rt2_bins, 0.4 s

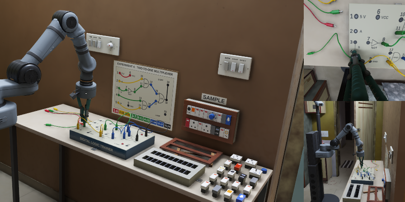R 546 -78 90, 9 10 -99, 65 -76 -2, 6. Base. Camera -688 -1132 682, 84 46 -28, 49 -87 7

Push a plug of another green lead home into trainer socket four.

0 128 128 131 128 128 128 255 128 128 128
